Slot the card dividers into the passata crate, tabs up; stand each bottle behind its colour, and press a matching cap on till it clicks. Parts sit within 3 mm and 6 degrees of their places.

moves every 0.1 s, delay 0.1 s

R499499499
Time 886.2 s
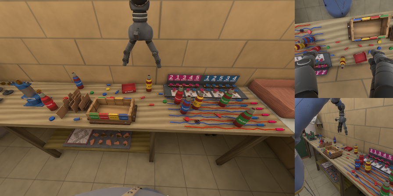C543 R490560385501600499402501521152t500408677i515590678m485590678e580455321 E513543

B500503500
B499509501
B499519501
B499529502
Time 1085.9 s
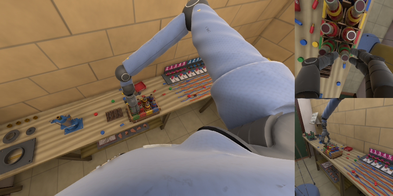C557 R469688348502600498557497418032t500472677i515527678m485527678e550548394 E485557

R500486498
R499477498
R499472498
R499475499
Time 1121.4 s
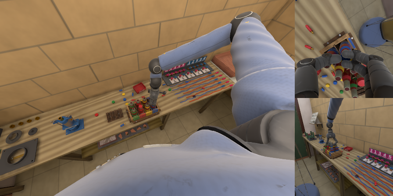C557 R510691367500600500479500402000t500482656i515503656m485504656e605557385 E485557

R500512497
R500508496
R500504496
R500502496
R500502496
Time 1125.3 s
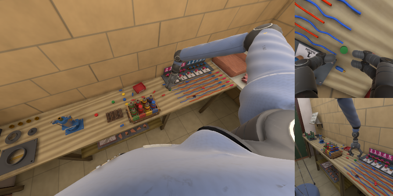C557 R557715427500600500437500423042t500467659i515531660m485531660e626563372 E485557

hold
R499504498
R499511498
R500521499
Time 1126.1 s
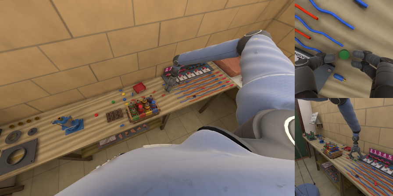C557 R557727427500600499437499423042t500467659i515531660m485531660e622570374 E485557

R499506499
R500502499
R500500498
hold
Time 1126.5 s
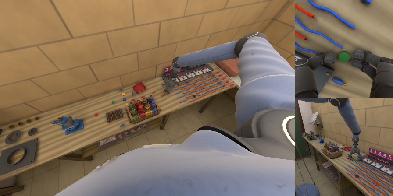C557 R557730427500600499437500423042t500467659i515531660m485531660e621572374 E485557

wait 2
Rt500506500i500495500m500495500
hold
Ri500495500m500495500
Rt500503500i500495500m500495500
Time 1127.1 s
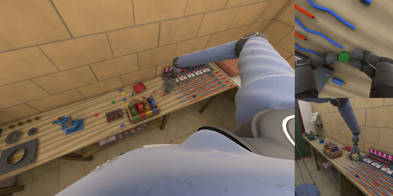C557 R557730427500600500437500423034t500471659i515528660m485528660e621572374 E485557

Ri500495500m500495500
Rt500502500i500495500m500495500
Rt500503500i500495500m500495500
Rt500504500i500495500m500495500
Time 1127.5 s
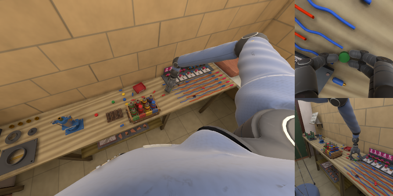C557 R557730427500600500437500423026t500474659i515522660m485522660e621572374 E485557

Rt500499500i500498500m500495500
Rt500501499i500499499m500499499
Rt500504498i500497498m500497498
Rt500507496i500496497m500497497
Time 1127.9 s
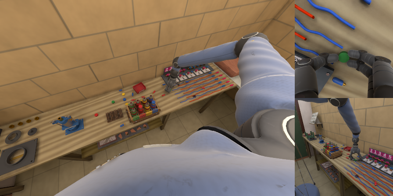C557 R557730427500600500437500423023t500474659i515520661m485519661e621572374 E485557

Rt500506497i500496498
Rt500507498i500494498m500494498
hold
hold
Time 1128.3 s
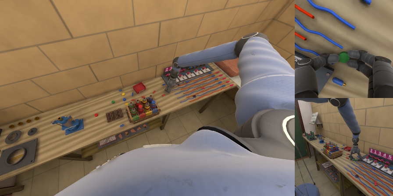C557 R557730427500600500437500423021t500476658i515520660m485520660e621572374 E485557

Rm500494497
R499496499e498498501
R499490499e498495502
R499479499
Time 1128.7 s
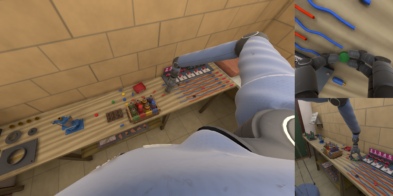C557 R557729427500600500437500423021t500476658i515519661m485520661e621572374 E485557

R500467499
R496456497
R489451491e507477499
R479455485e501479502
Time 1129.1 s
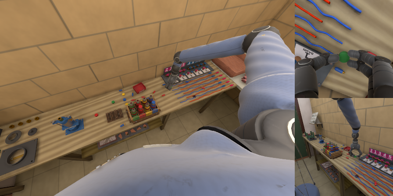C557 R556715427500600500437500423021t500476658i515519661m485520661e625565372 E485557

R467464478e494487505
R460470473e490491507
R457473471499500500500e488492508
R457473472e486493509
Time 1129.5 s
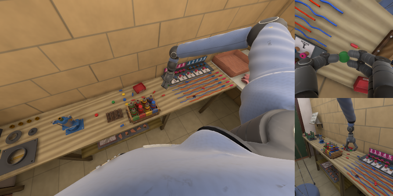C557 R542700417500600500436500423021t500476658i515519661m485520661e625557373 E485557

R458473471e484491510
R459473470
R458472471
R458474471
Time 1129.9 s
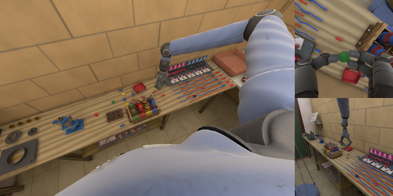C557 R525688405500600500436500423021t500476658i515519661m485520661e619553377 E485557

R457478470e474494513
R455483470
R454490469499500500500
R453496467e462504515
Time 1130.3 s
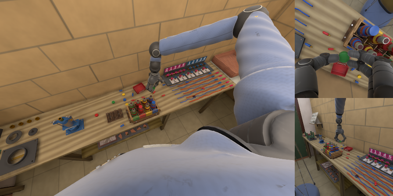C557 R507682393500600500436500423021t500476658i515519661m485520661e607551383 E485557

R453497468e460503514
R453497467499500501500e459504513
R453497467
R455498467
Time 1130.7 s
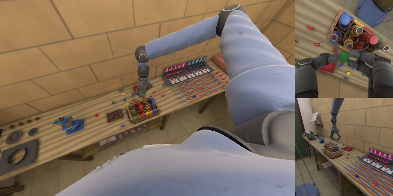C557 R488680379500600499436499423021t500476658i515519661m485520661e589551389 E485557

R454495469
R458498470e457504507
R464498475e463502505
R473498482e472505502
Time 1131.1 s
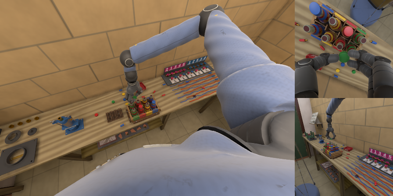C557 R470679366499600499436499423021t500476658i515519661m485520661e569553393 E485557

R483498487499499500500e484505501
R491498493t500505498m500493496
R497500496
hold
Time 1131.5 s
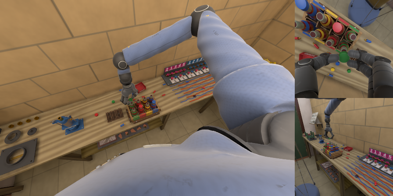C557 R464678362500600498437498422021t500476658i515519661m485520661e560554394 E485557

hold
hold
hold
R499505499
R500513499
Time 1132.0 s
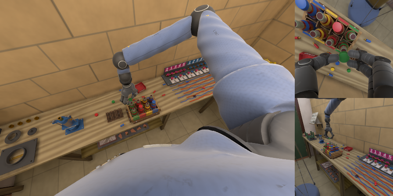C557 R463678362499600498437498422021t500476658i515519661m485520661e560554394 E485557

R500521498501500500500
R500523498
R499519498
R499512499
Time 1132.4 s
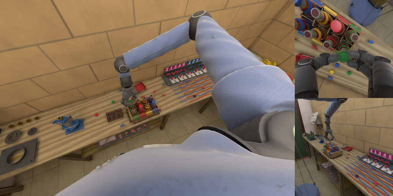C557 R464686362500600499437499422021t500476658i515519661m485520661e559560394 E485557

R499508498
R500505499
R500502499
hold
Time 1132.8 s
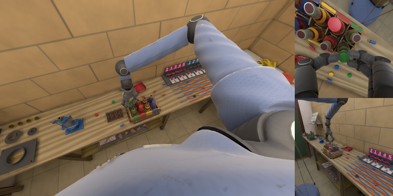C557 R464691362499600499437499422021t500476658i515519661m485520661e559563393 E485557

hold
hold
hold
R500500498
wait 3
R499499499t500502499i500497498m500496498
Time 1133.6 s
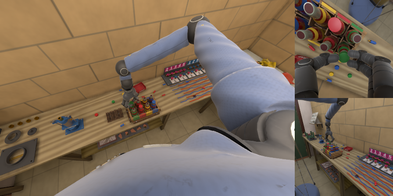C557 R464691362499600499437499422021t500476658i515519661m485519660e559563394 E485557

R499498499t500500501i500499500m500499500
R499496499t500499500i500502500m500502500
R499494499t500497500i500503500m500503500
R499492498t500496500i500504500m500504500
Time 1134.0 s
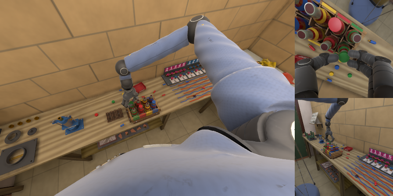C557 R464690362499600499437499422024t500475659i515520661m485521661e559563393 E485557

R499492498t500496500i500504500m500504500
R499494499t500499500i500505500m500504500
Ri500503499e501496500
Rm500502499
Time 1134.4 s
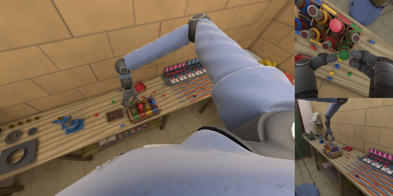C557 R464688362499600499437499422031t500471659i515525661m485525661e559562394 E485557

Rt500501500
R500500498
hold
Rt500505500i500496500m500496500
R499499498501500499500i500495500m500495500
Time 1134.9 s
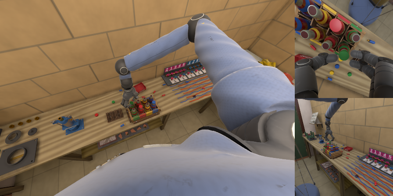C557 R464689362499600499437499422031t500472659i515526660m485526660e559562394 E485557

Rt500505500
R498499498t500503500i500495500m500495500
Rt500503500i500495500m500495500
Ri500495500m500495500
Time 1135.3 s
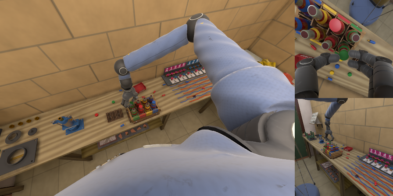C557 R463689362500600500437500422020t500478659i515520660m485520660e558561394 E485557

Rt500503500i500495500m500495500
Rt500504500i500495500m500495500
R499500498t500504500i500495500m500495500
Rt500504499i500495500m500495500
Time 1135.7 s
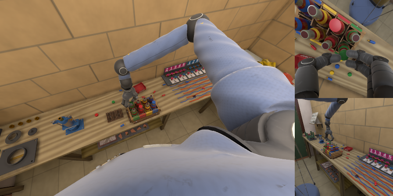C557 R463689362500600500437500422010t500482659i515514660m485515660e558561394 E485557

Rt500504499i500495500m500495500
Rt500504500i500495500m500495500
Rt500504500i500496500m500496500
Rt500504500m500497500
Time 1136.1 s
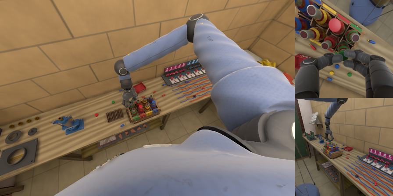C557 R463689361500600500437500422000t500486659i515508660m485509660e558562394 E485557

Rt500504500
R500500499t500501499
Rt500504497i500496498m500496498
R499501499t500507495i500493496m500493496
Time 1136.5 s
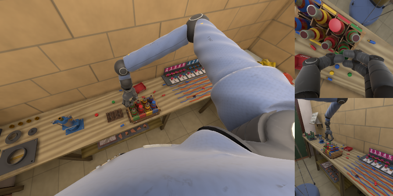C557 R464690362500600500437500422000t500490658i515507660m485507660e558562394 E485557

R499501498t500510494i500491495m500491495
R499502498t500507496i500494497m500494497
R499503499t500503499i500498499m500498499
R500505499t500499501i500501501m500501501
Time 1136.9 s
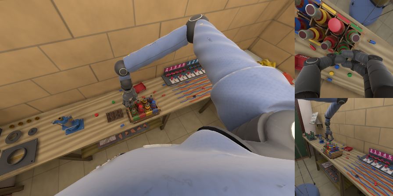C557 R463690361500600500437500422000t500493656i515503658m485503658e558562394 E485557

R500507499t500503499i500498500m500498500
R500509499t500507497i500494498m500495498
R500512499t500508496i500494497m500494497
R500514499
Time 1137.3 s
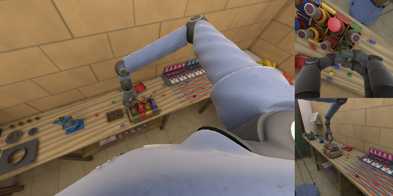C557 R463691362500600500437500422000t500493655i515503657m485503657e557563394 E485557

R501515499
hold
R501513500
R501510500
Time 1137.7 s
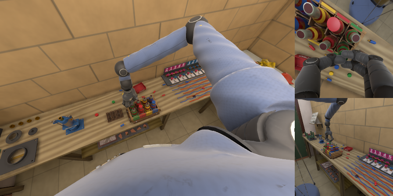C557 R463691362500600500437500422000t500494653i515503655m485503655e557564395 E485557

R501506499
R501502499
R501500499
R501500499
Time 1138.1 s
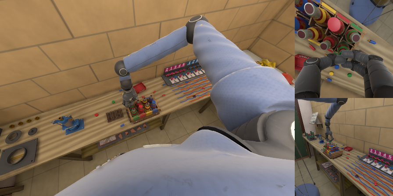C557 R463691362500600500437500422000t500494655i515503656m485503656e557563394 E485557

hold
Ri500494498
hold
R499500499
R499495499t500499499i500502500m500502500
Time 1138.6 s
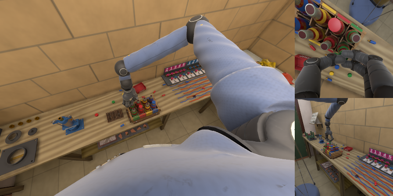C557 R463691362500600500437500422000t500494655i515503657m485503657e558563394 E485557

R499489499t500485503i500514502m500514502
R497478498t500478504i500520502m500520502e499484501
R493470497t500478504i500525502m500525502e496476502
R480475496t500485502e478469502
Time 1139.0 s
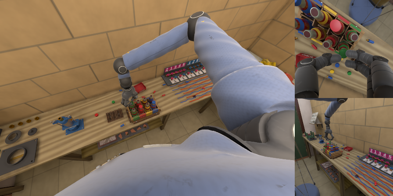C557 R463684361500600500437500422017t500478659i515517659m485518659e558560394 E485557

R467487495
R454499494e453492499
R450509493
R448512493t500500499
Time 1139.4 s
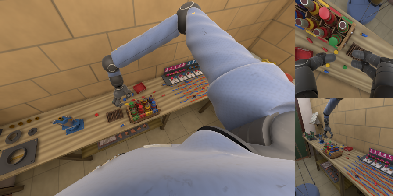C557 R448681360500600500437500422042t500467660i515531660m485531660e543551394 E485557

R450514493
R451517493e454516491
R450517493
R450518492
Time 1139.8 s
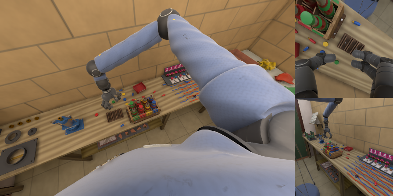C557 R427687357501600499437500422042t500467659i515531660m485531660e522556391 E485557

R450518492
R450518493
R450519493e454516480
R450519494
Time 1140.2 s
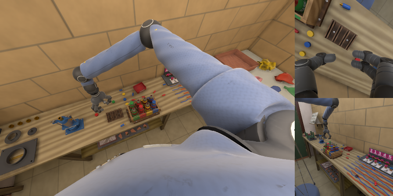C557 R406695354501600499437500422042t500467659i515531660m485531660e503564384 E485557

R450518493e458523476
R452520493e460527474
R457521494
R469524496
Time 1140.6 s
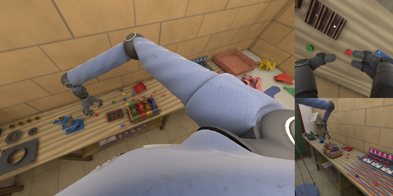C557 R388703352501600499437500422042t500467659i515531660m485531660e484573373 E485557

R482526497
R493521499
R500513500
R502505500
